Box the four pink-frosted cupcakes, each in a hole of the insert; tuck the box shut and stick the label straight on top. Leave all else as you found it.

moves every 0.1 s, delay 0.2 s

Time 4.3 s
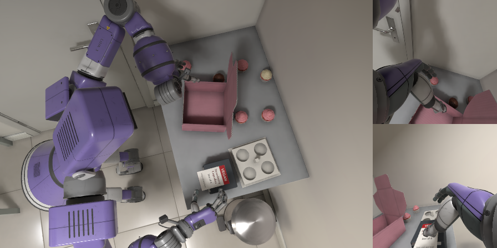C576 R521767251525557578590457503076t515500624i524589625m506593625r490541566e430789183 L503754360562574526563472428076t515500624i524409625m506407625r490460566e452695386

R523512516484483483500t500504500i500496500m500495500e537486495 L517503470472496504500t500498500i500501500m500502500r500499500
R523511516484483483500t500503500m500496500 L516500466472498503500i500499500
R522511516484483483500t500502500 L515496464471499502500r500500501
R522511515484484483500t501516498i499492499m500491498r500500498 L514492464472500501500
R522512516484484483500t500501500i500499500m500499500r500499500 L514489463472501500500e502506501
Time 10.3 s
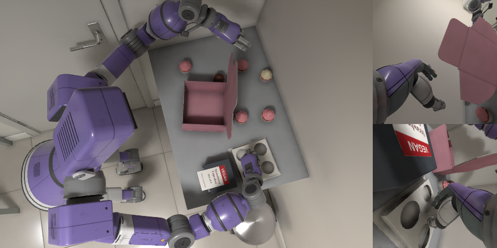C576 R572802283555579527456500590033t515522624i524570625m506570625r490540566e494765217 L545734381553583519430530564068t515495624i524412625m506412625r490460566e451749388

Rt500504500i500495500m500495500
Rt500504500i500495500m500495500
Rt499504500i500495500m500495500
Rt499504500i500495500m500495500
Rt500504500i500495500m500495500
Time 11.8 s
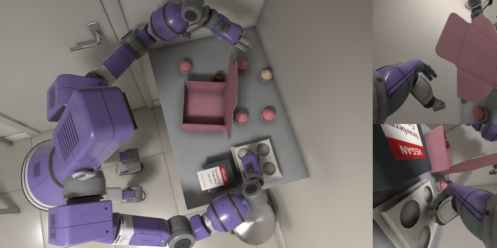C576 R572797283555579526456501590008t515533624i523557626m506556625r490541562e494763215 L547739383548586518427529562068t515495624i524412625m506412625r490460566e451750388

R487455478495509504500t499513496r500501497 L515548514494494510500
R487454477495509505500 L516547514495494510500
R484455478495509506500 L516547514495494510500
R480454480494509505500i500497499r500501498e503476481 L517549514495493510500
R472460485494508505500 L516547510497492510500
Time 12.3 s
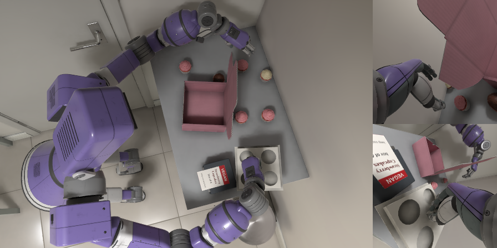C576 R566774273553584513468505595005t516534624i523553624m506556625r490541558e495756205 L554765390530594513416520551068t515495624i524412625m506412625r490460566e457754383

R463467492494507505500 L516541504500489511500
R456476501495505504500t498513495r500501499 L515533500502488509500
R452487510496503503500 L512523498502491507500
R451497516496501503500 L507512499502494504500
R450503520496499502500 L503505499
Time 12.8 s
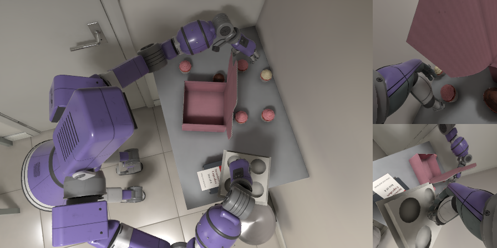C576 R548754266547588496482514597005t517534624i524553624m506556625r490543556e496747196 L562789394509599511406504535068t515495624i524412625m506412625r490460566e469751374

R450506522497499502500t497512496i499498499m500491496
R451506523498499502500
R454508527499499501500
R458509533
R465511539500500499500
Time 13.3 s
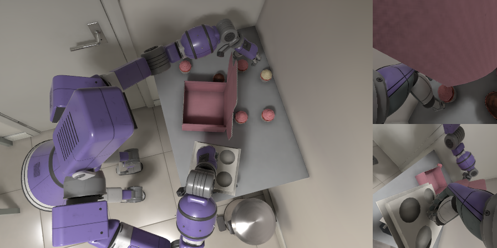C576 R523755275544589491482519597005t516534624i523553624m507556625r490543556e496748199 L564792394505599513405500530068t515495624i524412625m506412625r490460566e471750371

R474512544502501498500
R484513548504501497500
R494514549505501496500
R503514550506501495500
R510514550507502494500t496513496i500498500m499491496
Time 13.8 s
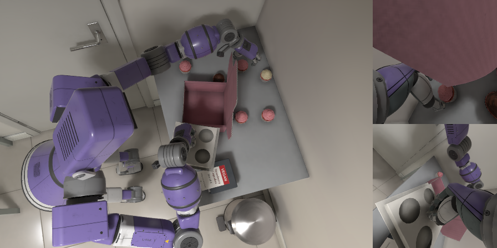C576 R504761298547588492483518597005t516534624i523553624m507556625r490543556e500752218 L564792394505599514405500530068t515495624i524412625m506412625r490460566e471750371

R514515549507502494500
R515515549507502494500
R515513547507501494500
R514512542507501495500
R511511535506501496500e496500518
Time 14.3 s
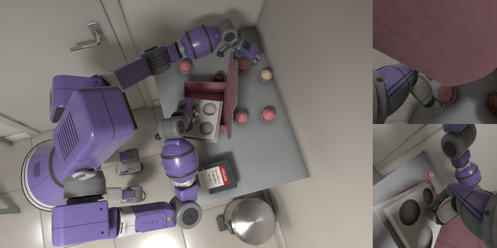C576 R509769326556583500489508599005t515534624i524553625m507557626r490543556e498756237 L564792394505599514405500530068t515495624i524412625m506412625r490460566e471750371

R509508525504501497500e500493512
R507504514503501497500e502492506
R504501506i499500500m499490495 L500500500
hold
hold
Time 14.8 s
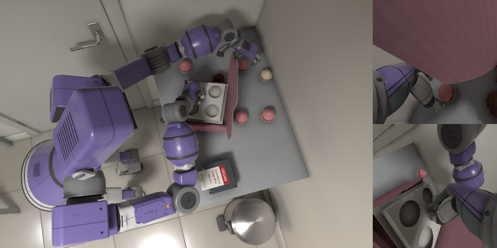C576 R515773343561579505491501600005t515534624i524553625m507557626r490543556e497755246 L564792394505599514405500530068t515495624i524412625m506412625r490460566e471750371

hold
R502502499500498503500 L501509501500501501500
R505504498500496507500 L502518502500502501500
R508505498501494509500 L502524501500502500500
R509506498501494510500 L502526500
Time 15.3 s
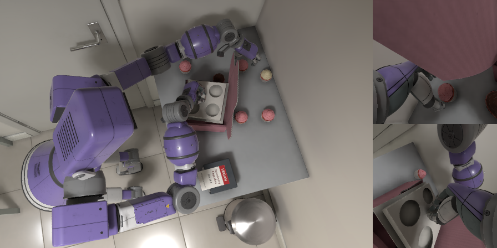C576 R515773343561579506491500600006t514534624i523553625m506557626r490543556e497755246 L564793394505599514405500530068t515495624i524412625m506412625r490460566e472750371

R508508498501495509500 L500524500
R505509499501496506500 L500517500500500500500
R502511500500498503500 L500510501
R501513500
R500518500
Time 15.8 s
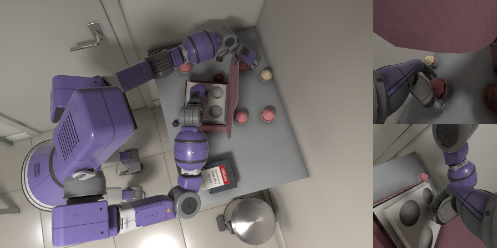C576 R519778343546588513481496598006t514534624i523553625m506557626r490543556e497756243 L564806394504599513405500532068t515495624i524412625m506412625r490460566e475750367

R500525500
R500530500
R500534499i501500500m499489495
R500529499
R500523500
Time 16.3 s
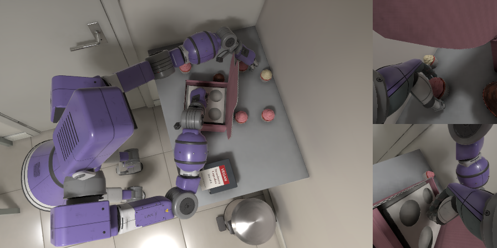C576 R519789343545588512480496598006t514534624i523553625m506557626r490543556e495761242 L565807394504599513405500532068t515495624i524412625m506412625r490460566e476749366

R500516500
R499511500
hold
R500502500
hold
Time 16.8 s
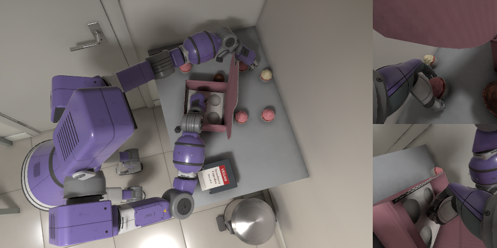C576 R519801343545588513480496598005t514535624i524553625m506557626r490543556e492767241 L565807394504599513405500532068t515495624i524412625m506412625r490460566e476749366

hold
Rt499509497m500491496 Lt500497500i500503500m500503500
Rt500503499m500497499 Lt500494500i500505500m500505500
Rt500499500i500501500m500501500 Li500505500
Rt500499500i500502500m500501500 Lt500495500i500505500m500505500
Rt499498500i500503500m500502500 Lt500496500i500505500m501505500
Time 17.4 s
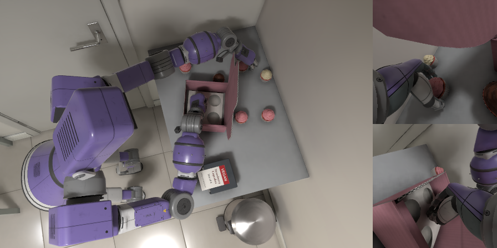C576 R519802343545588513480496598007t515534624i524553625m506558626r490543556e492767241 L565807394504599513405500532061t515491624i524415625m506415625r490460566e476749366

Rt499498500i500503500m500502500 Lt500496500i500505500m501505500
Rt500495500i500508500m500507499r500499502 Lt500496500i500505500m500505500
Rt500490500i500513500m500511499r500499505 Lt500501500i499500500m500505500
Rt501485500i500518500m500515499r500497506 Lt500499500i500501500m500501500
Rt500483500i500519501m500516500r500498507 Lt500494500i500502500m500501500r500500498
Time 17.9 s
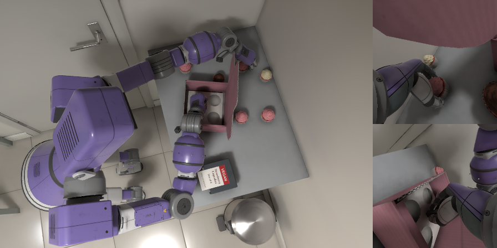C576 R519802343545588513480496598017t514529624i524560625m506563626r490543557e492767241 L565807394504599513405500532051t515487624i524421625m506422625r490460566e476749366

Rt500484500i500516501m501515500r500499505 Lt500492500i500503500r500500497
Rt500491500i500510500 Lm500502499
Rr500500502 Li500504499m500504499r500500497
Rm500501500 Lr500500497
hold
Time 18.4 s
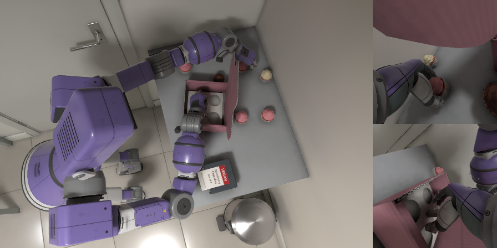C576 R519802343545588513480496598060t515509624i524584626m506584625r490540565e492767241 L565807394504599513405500532049t515486625i524421626m506422625r490460563e476749366

Lr500499498
R500498500 L500499500
R499489500 L500492500
R498478499 L499483500t500494499i499503500r500499499
R497464497e510483499 L492475502500503501500
R497456493500501501500e513479496 L482473505500507502500
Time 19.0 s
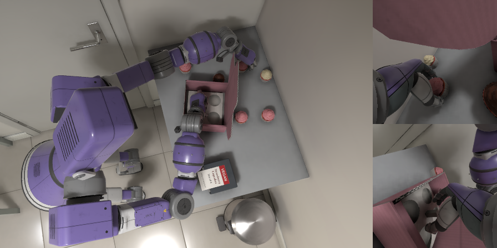C576 R519800343545588512480496598061t515508624i524585625m506585625r490540566e492766241 L565806394504599513405500532047t515485625i524423625m507424625r490459560e475750367

R500459480501501503500 L469475508500511503500
R505466464502502506500 L458478510500515504500
R510476453502503507500 L454478510500518504500t501495500i500504500m500504500
R512486447502503508500 L453478508499519505500
R513491445502503508500 L455478499499519504500
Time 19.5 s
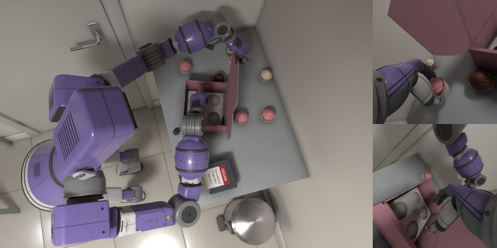C576 R518779334542590513482494598061t515508624i524585625m506585625r490540566e498758234 L552792398502599514412496547045t515484624i523423625m507424625r490458559e464753377

R514491445502503508500 L458479488499520503500
R514492445502503508500 L468483472499519502500
R514493444502504507500 L481487458498516500500t500494499
R515493444502505505500 L493492450498512499500
R516494444502505503500 L501495447497510498500
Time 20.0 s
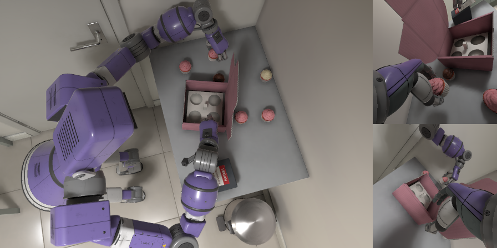C576 R524773304530594516489487599061t515508624i524585625m506585625r490540566e496757208 L529781394502599513434491575043t516484625i523425625m507426626r490458559e450754387

R517495446502506502500 L504497447497509497500t499494499i500504500m500503499
R517496446502507501500e479491461 L505498448497508497500
R517497447502507498500e477491463 L504498453498507497500
R519498447502507497500e475492465 L504498458498506498500
R519499449502508496500 L503498470498505498500
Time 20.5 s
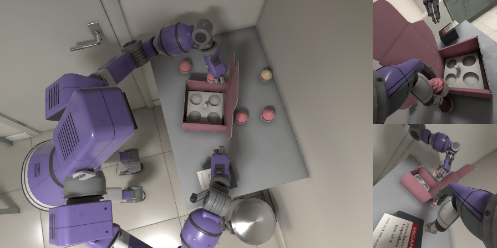C576 R532770277526595517499482598061t515508624i524585625m506585625r490540566e485755185 L529778368508599510449496586042t515482624i523425626m507426625r490458559e450761383

R520500448502509494500 L502498480
R520501447502510493500 L501500490
R520501449502510493500 L500500497499501500500
R521501448501510492500
R520501449501509492500
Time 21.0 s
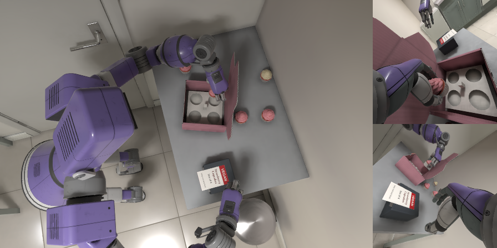C576 R543769245538591516514477596061t515508624i524585625m506585625r490540566e471750168 L530777350512599506456500590041t515482624i524426626m507426625r490458559e453764379

R519500452502509493500
R517501457502508494500 Lt501495499m499503499
R513501468501506496500e490492493
R509500479500505497500e493494495
R505500488
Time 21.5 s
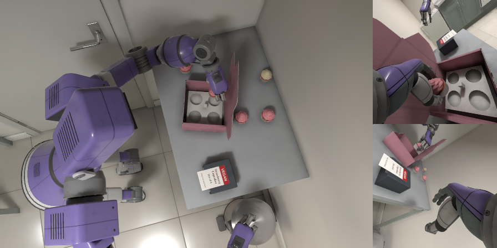C576 R554769218552584512527471592061t515508624i524585625m506585625r490540566e459746159 L530777350512599505457501590040t515481624i523426626m507427625r490458559e453764379

hold
hold
hold
hold
L501509501501500500500
L502520502
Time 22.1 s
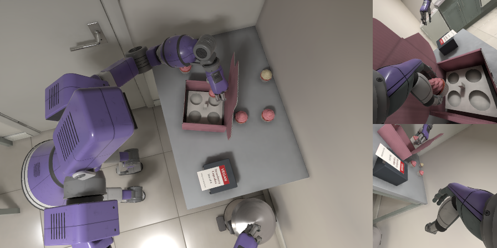C576 R557769212555583510530470591061t515508624i524585625m506585625r490540566e458745158 L530778350512599505457500590040t515481624i523426626m506427625r490458559e453764379

L503529503t501495500i500504499m500503500
L503533504
L502533504500500499500
L502532503
L501527501
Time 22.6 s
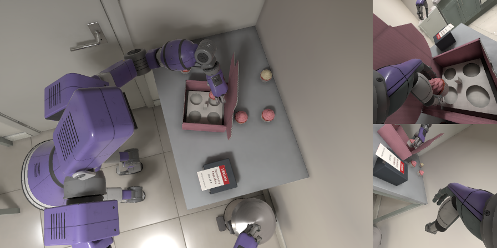C576 R557769212555583510530470591061t515508624i524585625m506585625r490540566e458745158 L531789352512599506457500590039t515482624i524427625m506428625r490458559e451768378

L500521500
L500517500
L500513500
L500508500
hold
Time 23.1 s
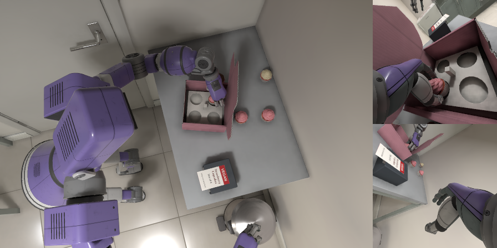C576 R557769212555583510530470591061t515508624i524585625m506585625r490540566e458745158 L532803352513599506457500590039t516481624i524427625m506428625r490458559e448773376

Lt499494499
hold
L500500500t499496500i500502500
Lt501499500i500501500m500501500
Lt501501500i500499500m500499500
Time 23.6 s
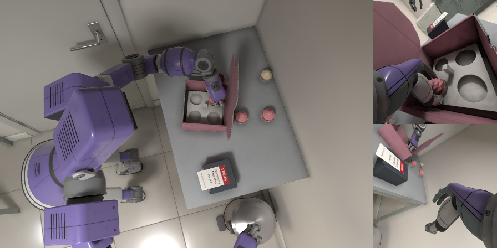C576 R557769212555583510530470591061t515508624i524585625m506585625r490540566e458745158 L532805352513599506457500590039t515481624i524427625m506428625r490458559e447773375

Lt501501500i500498500
Lt501502500i500497500m500498500
Lt500502500i500497500m500497500
Lt500506500i500493500m500493500r500500501
Lt500509500i500488500m500490500r500501504
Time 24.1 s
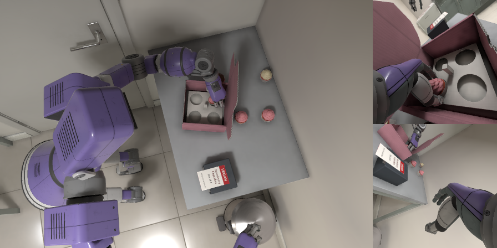C576 R557769212555583510530470591061t515508624i524585625m506585625r490540566e458745158 L532805353513599506457500590042t516483624i524426625m506426626r490458559e447773375

Lt500506500i500487500r500501505
Li500489500r500501505
Lt499503500i500490500r500501503
Lt499504500i501490500r500501502
hold
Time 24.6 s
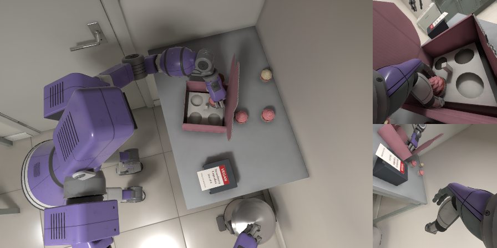C576 R557769212555583510530470591061t515508624i524585625m506585625r490540566e458745158 L532805353513599506457500590057t516489624i523418625m506416626r490459564e447773376

Lt499505500i501490500
Li502489499
Lt498506499
L500499500
L500491501i500505500
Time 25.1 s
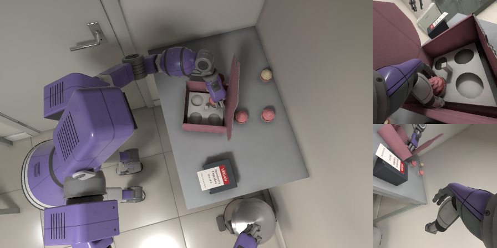C576 R557769212555583510530470591061t515508624i524585625m506585625r490540566e458745158 L532805352513599506457500590062t516490625i524411625m506416625r490460566e447773375

L500480501i499508501
L499470500
L498463498t499500500
L497455496t500498500
L495451492498500499500
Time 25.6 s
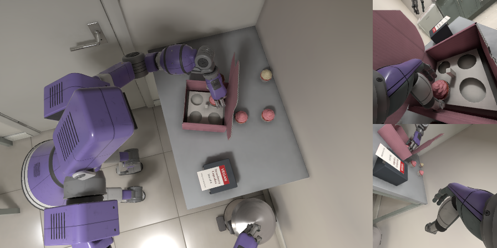C576 R557769212555583510530470591061t515508624i524585625m506585625r490540566e458745158 L532797352513599506457500590064t514494624i524414625m506416625r490460566e449771377

L491458479493498494500t501498501
L487468465489497489500
L485476458486497486500
L485480455484496485500
L486483456485496486500
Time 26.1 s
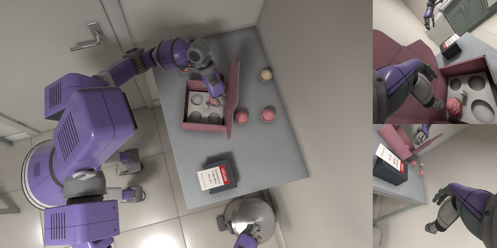C576 R557769212555583510530470591061t515508624i524585625m506585625r490540566e458745158 L528774343522598498455512589062t515492625i524415625m506416625r490460566e449768379

L487486462487497488500
L490489471489498490500
L494493480492499493500
L497497491
L499499497499500499500
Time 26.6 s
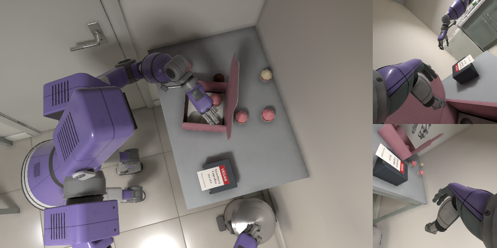C576 R557769212555583510530470591061t515508624i524585625m506585625r490540566e458745158 L521765321545586477457544578062t515492625i524415626m506416625r490460566e439781373

hold
hold
hold
B499498506
B499494516
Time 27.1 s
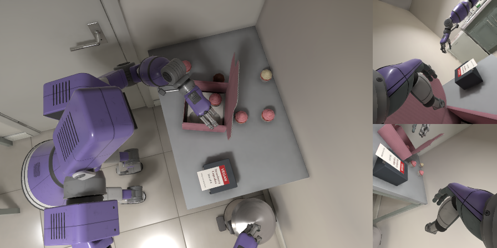C576 R557769212555583510530470591061t515508624i524585625m506585625r490540566e458745158 L520764318548584474458548577062t515492625i524415626m506416625r490460566e438782371

B499489529
B500484539
B500480549
B499478557
B499475565
